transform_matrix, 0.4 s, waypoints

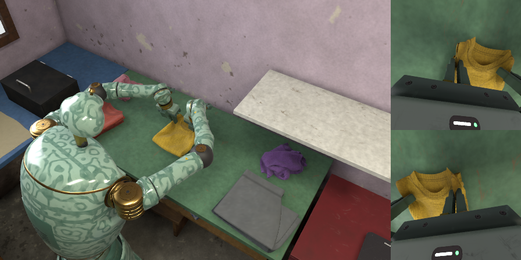R 674 -68 46, 20 17 -97, 15 -98 -14, 5. L 662 66 43, 23 -13 -96, 9 -98 15, 7. Base. Camera -245 -833 1296, 53 45 -72, 64 -77 0
right matrix: 0.969 0.146 0.198 0.674 0.113 -0.979 0.169 -0.068 0.218 -0.141 -0.966 0.046; gripper: 0.005
left matrix: 0.969 0.086 0.230 0.662 0.119 -0.984 -0.131 0.066 0.215 0.154 -0.964 0.043; gripper: 0.007
base: 0.000 0.000 0.000

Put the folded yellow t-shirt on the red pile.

right matrix: 0.964 0.150 0.219 0.672 0.112 -0.978 0.178 -0.067 0.241 -0.147 -0.959 0.058; gripper: 0.007
left matrix: 0.964 0.075 0.254 0.660 0.111 -0.985 -0.133 0.066 0.240 0.157 -0.958 0.055
